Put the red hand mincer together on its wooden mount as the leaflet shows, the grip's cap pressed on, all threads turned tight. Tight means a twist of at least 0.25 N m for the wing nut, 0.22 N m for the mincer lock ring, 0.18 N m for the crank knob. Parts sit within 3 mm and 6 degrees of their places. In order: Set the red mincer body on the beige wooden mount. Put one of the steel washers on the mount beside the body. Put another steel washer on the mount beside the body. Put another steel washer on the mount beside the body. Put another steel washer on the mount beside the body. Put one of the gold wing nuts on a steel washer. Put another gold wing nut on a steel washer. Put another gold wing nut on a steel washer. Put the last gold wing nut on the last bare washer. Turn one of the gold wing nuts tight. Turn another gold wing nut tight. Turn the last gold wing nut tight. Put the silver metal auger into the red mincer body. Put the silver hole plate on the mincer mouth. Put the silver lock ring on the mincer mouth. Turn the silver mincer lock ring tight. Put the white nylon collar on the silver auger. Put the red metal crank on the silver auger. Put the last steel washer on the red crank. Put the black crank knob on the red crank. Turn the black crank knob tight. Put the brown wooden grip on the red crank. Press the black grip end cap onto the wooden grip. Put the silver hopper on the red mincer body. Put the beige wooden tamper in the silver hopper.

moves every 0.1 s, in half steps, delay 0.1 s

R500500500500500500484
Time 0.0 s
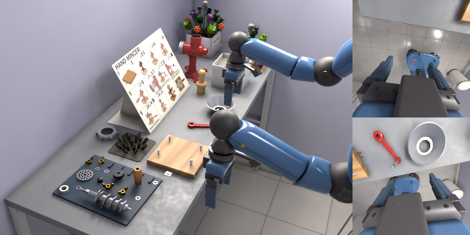C534 R555698574500600500544500590094e625648536 L531698444500600500544500590094e604663420

R505496505500502500500
R512492512502508500500
R526484529506516503500
R541474545508524503500
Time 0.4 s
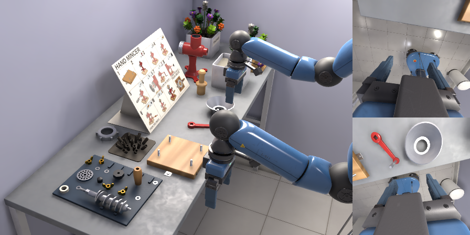C534 R557697576500600501548499588078e626648536 L531698444500600500544500590094e604663420

R553464560510532504500
R559460569512536504500
R565460574513538504500
R564458576513540504500
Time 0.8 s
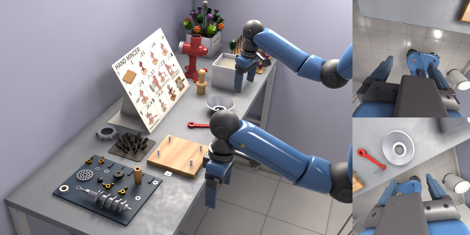C534 R571688592497599511571494570078e634652539 L531698444500600500544500590094e604663420

R563458571512540504500
R561460569512538504500
R555466562512532502500
R544470550510526502500
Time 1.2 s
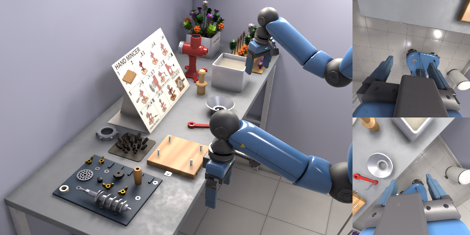C534 R584679607499598520588492546078e638652543 L531698444500600500544500590094e604663420

R533478536508520503500
R520486524504512501500
R510492512502506500500
hold
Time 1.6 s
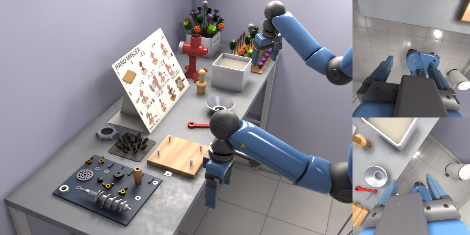C534 R589676612500597524593491537078e639652545 L531698444500600500544500590094e604663420

hold
hold
B501500500
B504500500
B508500500
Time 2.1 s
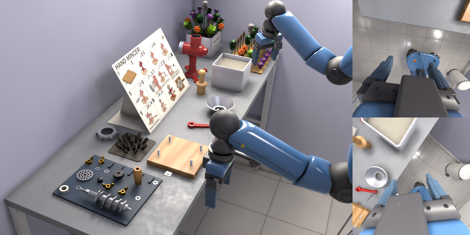C534 R589676613499597524593492536078e639651545 L531698444500600500544500590094e604663420

R498502502 B511501501
B515501501
B519501501
B522501501
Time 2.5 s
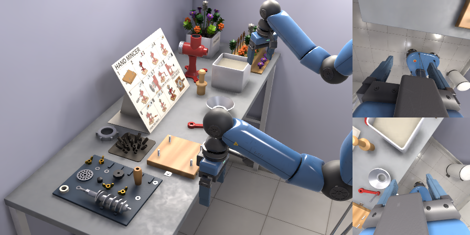C534 R582676615499597524593492537078e633651548 L525698446500600500544500590094e597663423

B524502501
B527502501
B529502501
B531502501
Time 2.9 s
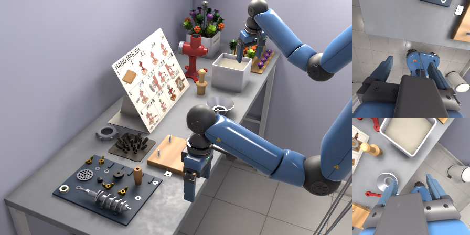C534 R572676619499597524593492537078e624651551 L515698450500600500544500590094e589663426

B533502502
B534502502
B535502502
B536502501
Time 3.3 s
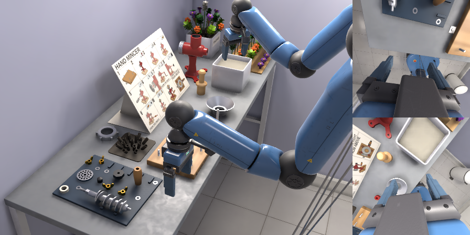C534 R556676625499597524592492537078e607651558 L500698456500600500543500590094e573663433

B536502501
B535502502
B535502502
B534502502
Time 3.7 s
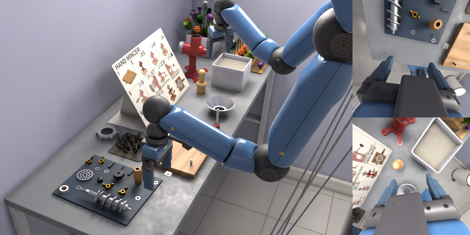C534 R540676631499597524592491538078e592651564 L485698461500600500543500590094e558663438

B532502501
B530502501
B528502501
B526502501
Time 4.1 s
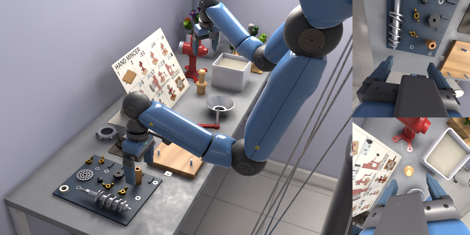C534 R527676635499597524592491538078e578651569 L472698466500600500543500590094e545663443

B523501501
B520501501
B517501501
B513501501
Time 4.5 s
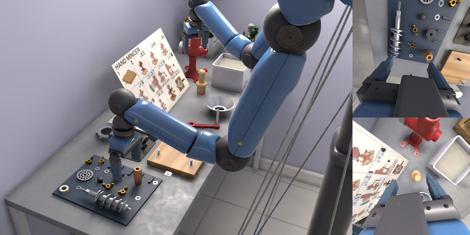C534 R518676639499597524592491538078e570651572 L464698469500600500542500591094e537663446

B509501501
B506500500
hold
hold
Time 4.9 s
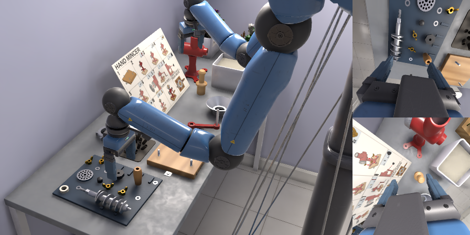C534 R515676639499597524592491539078e567651574 L461698470500600500542500591094e534663448

hold
R504496515502506500500
R505494533506514503500
R510490562510528504500
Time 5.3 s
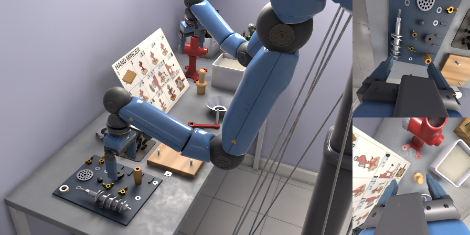C534 R516675642499597525593491535078e567651574 L461698470500600500542500591094e534663448

R515486590512540504500
R518482609513546506500
R521482615517548507500
R522480613517548507500
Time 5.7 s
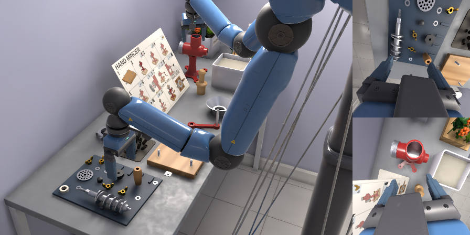C534 R519672665506594535600494500078e563643586 L461698470500600500542500591094e534663448

R519480605515546507500
R514482585513538506500
R512488563512528504500
R508492538508516501500
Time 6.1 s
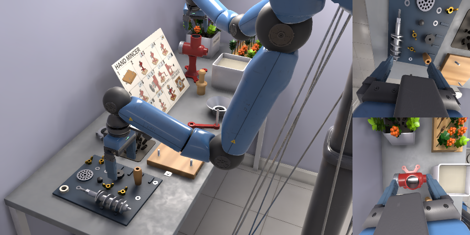C534 R523669685513590541596499471078e560632597 L461698470500600500542500591094e534663448

R503496519504508503500
hold
R502498500
hold
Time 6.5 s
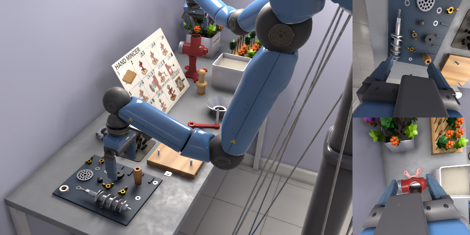C534 R523668687514590541594501467078e560630598 L461698470500600500542500591094e534663448

hold
hold
R500508488500502498500
R500516478
R500528478
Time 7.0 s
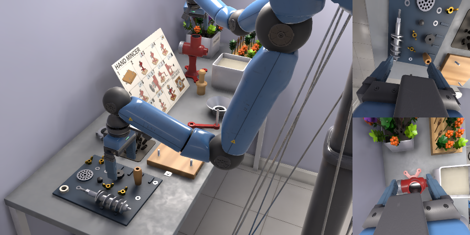C534 R523670685515590541594500467078e560632596 L461698470500600500542500591094e534663448

R499536484
R500542490
R500542498
R500540500
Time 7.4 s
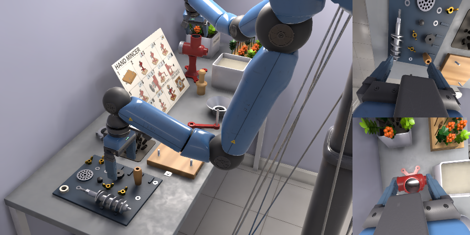C534 R523678682515590542594500467078e561635594 L461698470500600500542500591094e534663448

R500536500
R500524500
R500512498
hold
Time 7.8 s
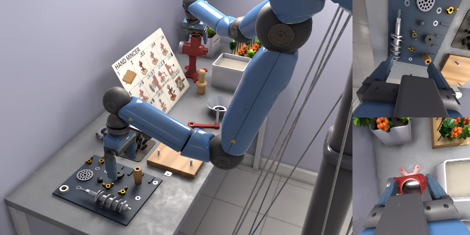C534 R523685683515590541594500467078e561635594 L461698470500600500542500591094e534663448

hold
R500498500500500500460
R500500500500500500460
R500500500500500500460
hold
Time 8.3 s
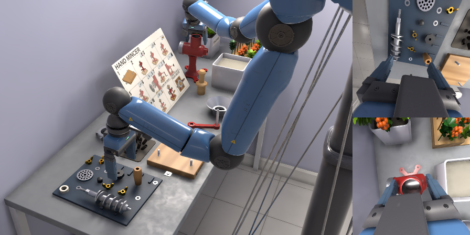C534 R523685683515590542594500467078e561636594 L461698470500600500542500591094e534663448

R500498500500500500460
R500498500500500500460
R502498500500500500490
R502498500500500500490
R502498500500500500490
hold
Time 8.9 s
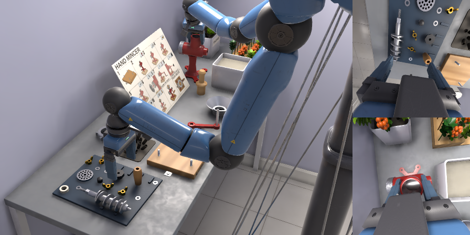C534 R523685683515590541594500467052e561636594 L461698470500600500542500591094e534663448

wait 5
R500484500
R502466500
R504438501
R505416497
R510404488502496502500
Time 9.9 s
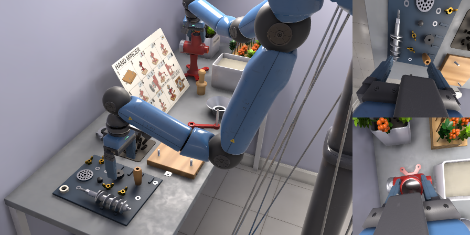C534 R524681683516590540594498467052e562635594 L461698471500600500542500591094e534663448

R519408483501492504500
R525418482503490505500
R526426480504488503500
R520428475502484502500
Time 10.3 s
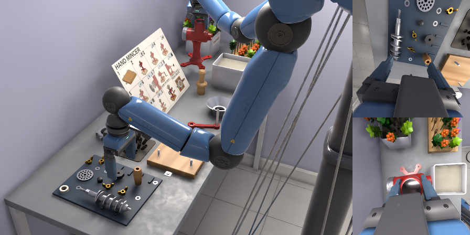C534 R528662680512590541596500473052e564637594 L461698470500600500542500591094e534663447

R517430470503482505500
R512428465505476505500
R505428460505472505500
R499436457505468505500
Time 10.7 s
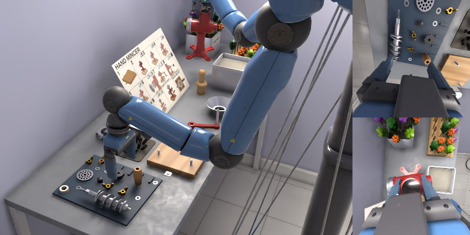C534 R531649674503590543599502489052e566640592 L461698470500600500542500591094e534663448

R493444456507466505500
R489456458510464504500
R485468459510464502500
R487482459512466502500
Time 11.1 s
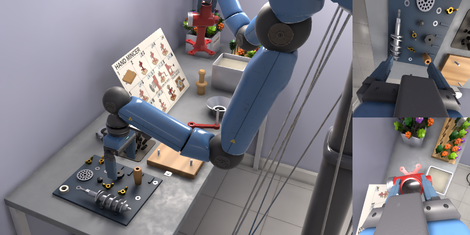C534 R530641666491589545599504513052e568642590 L461698470500600500542500591094e534663448

R491492458512468504500
R498496463508474501500
R505496472506484501500
R505494483504492501500
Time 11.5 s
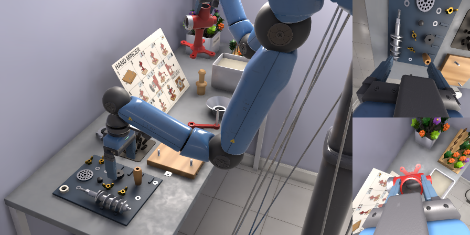C534 R527641659480586548593502536052e571648584 L461698470500600500542500591094e534663448

R504490490502498502500
hold
hold
hold
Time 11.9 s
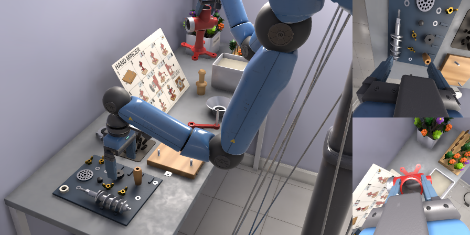C534 R528642657478585548592502539052e572649583 L461698470500600500542500591094e534663448

hold
hold
R504484490501500504500
hold
hold
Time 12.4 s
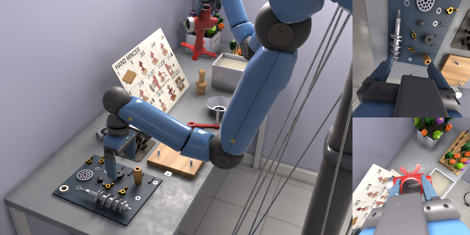C534 R528642657477585548592503539052e572649583 L461698470500600500542500591094e534663448

hold
R501484494 L501494496
R501470494e497480504 L503480496e500482500
R503452494e497462504 L503464496e500464500
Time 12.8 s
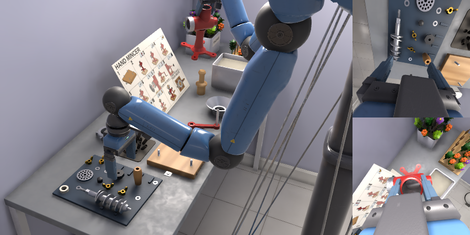C534 R528641657478585548592502539052e572649583 L461698470500600500542500591094e534663448

R503442494e497454504 L503456496e500456500
R505446493e498456502 L503458496e500458500
R503454492e500462500 L503466496e502462500
R503472494e503480496 L501482496e502478500
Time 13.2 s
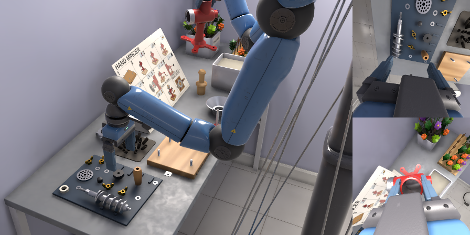C534 R528631657478585548592502539052e572638583 L461688470500600500542500591094e534652448

L501496496
hold
hold
hold
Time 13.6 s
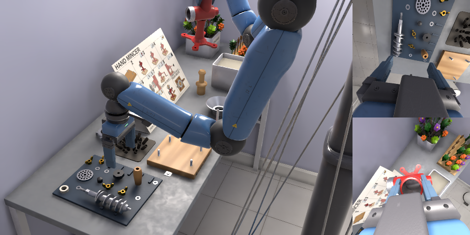C534 R528631657478585548592502539052e572638582 L461687470500600500542500591094e534652448

R497492479502498502500
R490498464
R482506448500496502500
R478508438498494502500
